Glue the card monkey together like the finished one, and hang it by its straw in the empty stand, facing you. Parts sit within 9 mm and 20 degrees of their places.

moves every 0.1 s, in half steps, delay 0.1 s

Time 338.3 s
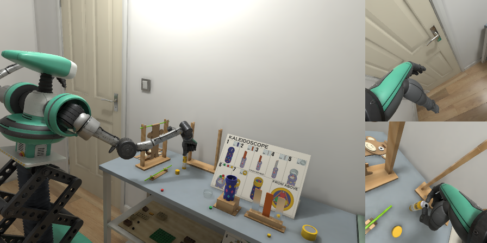C516 R516648584498600496533505594006t518531607i518561608m507544568r490542561l478540555e439619530 L285574677500600499443499418096t515512623i521394624m504394625r487393622l472396602e221564601

hold
hold
hold
R500496500
R500492500
R494492499
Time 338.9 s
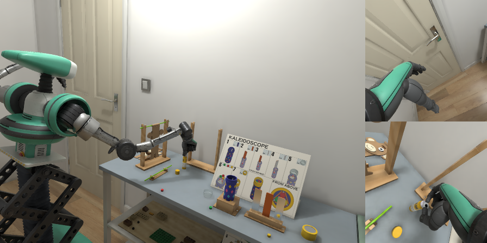C516 R516647584498600497533504594006t518531607i518561608m507544568r490542561l478540555e439620529 L285574677500600499443499418096t515512623i521394624m504394625r487393622l472396602e221564601

R487496498
R489502498i500497499
R496506499
R500506500
R500504500502500500500
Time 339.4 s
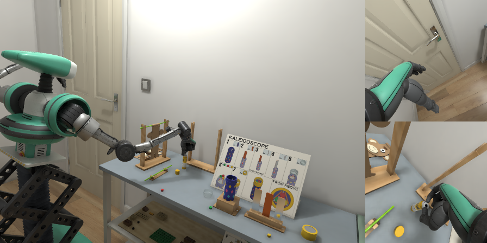C516 R514647584499600497533504594006t518532607i518561608m507544568r490542561l478540555e437621529 L285574677500600499443499418096t515512623i521394624m504394625r487393622l472396602e221564601

R500502500506500497500
R500502500507500497500
R500500500496500503500
R500500502485500507500
R500500502491500504500
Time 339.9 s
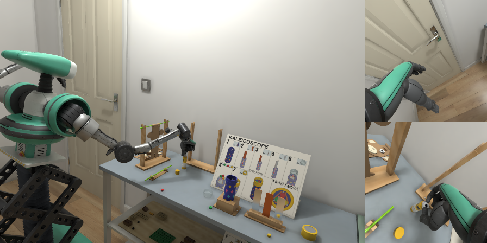C516 R514647584498600497533504594006t518532607i518561608m507544568r490542561l478540555e438620529 L285574677500600499443499418096t515512623i521394624m504394625r487393622l472396602e221564601

R500500500504500497500
hold
hold
hold
hold
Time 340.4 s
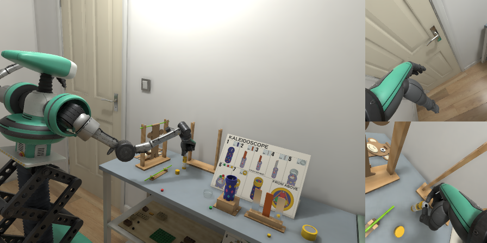C516 R514647584499600497533504594006t518532607i518561608m507544568r490542561l478540555e438621529 L285574677500600499443499418096t515512623i521394624m504394625r487393622l472396602e221564601

hold
hold
R500502498
hold
R500502500
hold
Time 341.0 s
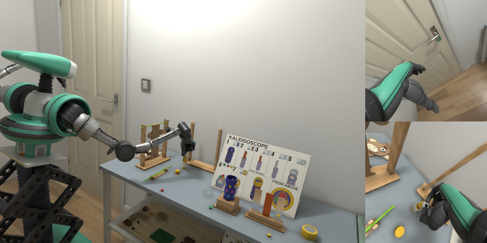C516 R514648584499600497533504594006t518532607i518561608m507544568r490542561l478540555e437621529 L285574677500600499443499418096t515512623i521394624m504394625r487393622l472396602e221564601

hold
R500496500
R500492500
R495492505
R491496508
R493504507
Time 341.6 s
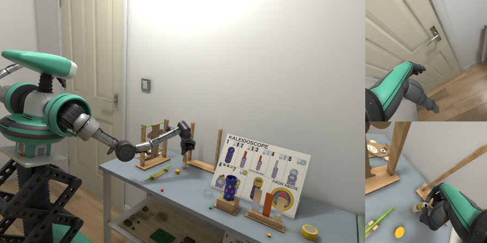C516 R513647585499600497533504594006t518532607i518561608m507544568r490542561l478540555e437621529 L285574677500600499443499418096t515512623i521394624m504394625r487393622l472396602e221564601

R498506502
R500506500
R500504500502500500500
R500504500506500499500
R500502498508500499500
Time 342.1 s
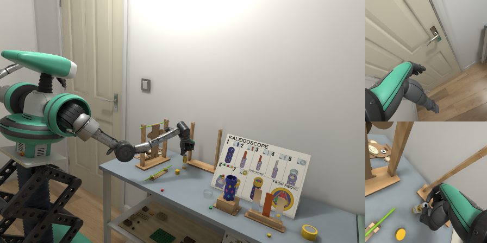C516 R513647586499600498533503594006t518532607i518561608m507544568r490542561l478540555e437622529 L285574677500600499443499418096t515512623i521394624m504394625r487393622l472396602e221564601

R500502500496500501500
R500502502485500505500
R500502500491500504500t500503498m500500499r500500499l501500499
R502502498504500499500i500496499m500500498
Rr500500498
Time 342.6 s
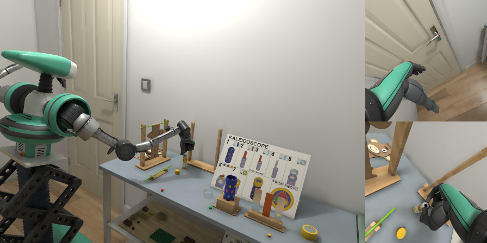C516 R513647586498600496533505594005t518532606i518561608m507544567r490542560l479540554e437621529 L285574677500600499443499418096t515512623i521394624m504394625r487393622l472396602e221564601

Ri501496498l500501499
R500502500
Rt500502499
Ri500497499
Ri500496499
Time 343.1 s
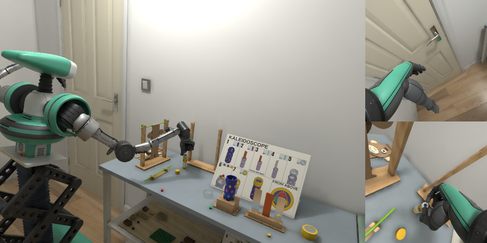C516 R513648585499600497533504594006t518532607i518561608m507544566r490542559l479541553e437622529 L285574677500600499443499418096t515512623i521394624m504394625r487393622l472396602e221564601

Rt500503498
R500498500
R500496500
R500492500t500502499
R504488499t500501499i501497498
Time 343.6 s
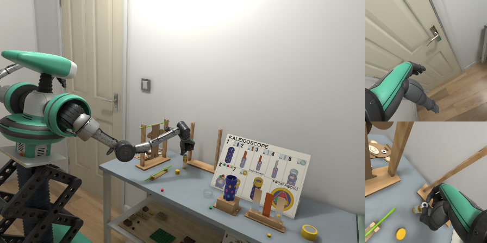C516 R513647585498600497533504594005t518532606i518561608m507544566r490542559l479541553e437622529 L285574677500600499443499418096t515512623i521394624m504394625r487393622l472396602e221564601

R514492497m500500501r500500501l500499501
R523498494
R517502495i500497499
R508502499
R502504500
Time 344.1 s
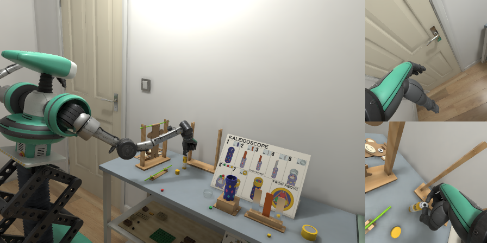C516 R516646585498600497533504594005t518532606i518560608m507544567r490542560l478540554e439618530 L285574677500600499443499418096t515512623i521394624m504394625r487393622l472396602e221564601

R500502500
R500502500
R500502500t500502500i501497499m500500501r500500501
R500504500
Ri500498499
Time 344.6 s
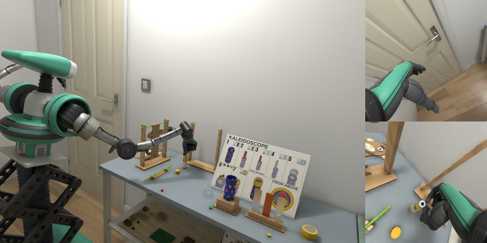C516 R516647585499600497533504594002t518534606i519557607m507544568r490542560l478540554e439619529 L285574677500600499443499418096t515512623i521394624m504394625r487393622l472396602e221564601

R498502500i500498500
R498504500t499501500
hold
Rt499501500i500498499
Rt500501500
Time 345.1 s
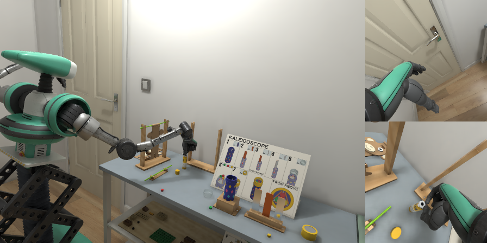C516 R516647585499600497533504594000t518536605i519556607m507544568r490542561l478540554e439619529 L285574677500600499443499418096t515512623i521394624m504394625r487393622l472396602e221564601

hold
Rt500501501i500498500
Rm500500499r500500499
Rt500501500i500497499
Rt500501500m500500498r499500498l500501499
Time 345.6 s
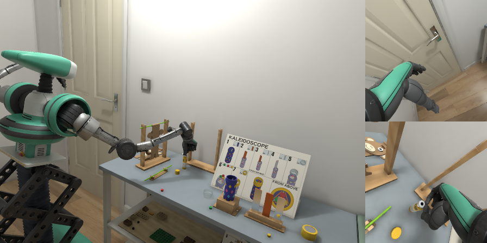C516 R516648585499600497533504594000t518538605i519554607m507544567r490542560l478540554e439619529 L285574677500600499443499418096t515512623i521394624m504394625r487393622l472396602e221564601

hold
R502500500t500500501i500499500
Rm500500501r500500501
R502500500l501499501
Rt500500501
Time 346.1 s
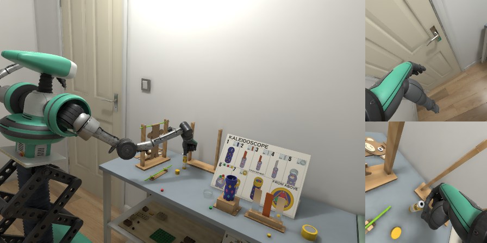C516 R516648585498600497533504594000t518539604i519553607m507544567r490542559l478541554e439619530 L285574677500600499443499418096t515512623i521394624m504394625r487393622l472396602e221564601

R502500500i500499500m499500501
hold
R502502502t500501500i500498499
hold
Rt500501500m500501499r500500499l500501499
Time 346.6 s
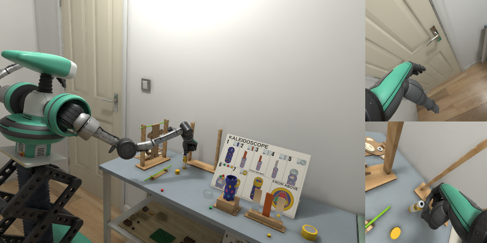C516 R517648585499600497533504594000t518539604i519552607m506544567r490541560l479540554e439618530 L285574677500600499443499418096t515512623i521394624m504394625r487393622l472396602e221564601

R500500500t500500501i500499500
Rm501500500l501500500
Rm500500501r500500501
hold
R500500500t500502500i501497499
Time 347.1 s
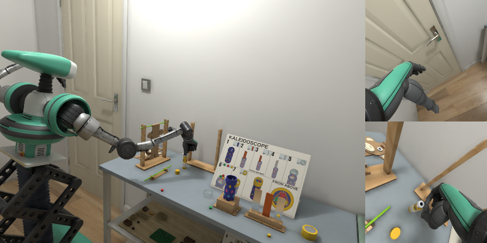C516 R517647585499600497533504594000t518539605i519552607m506544567r490541560l479540554e439618530 L285574677500600499443499418096t515512623i521394624m504394625r487393622l472396602e221564601

R500498500m500500499r500500499
Rr500501498l500501499
R500494500t500501500i500498499r500500499
R500490500m500500501l500500501
R500488500t500501500r500500501
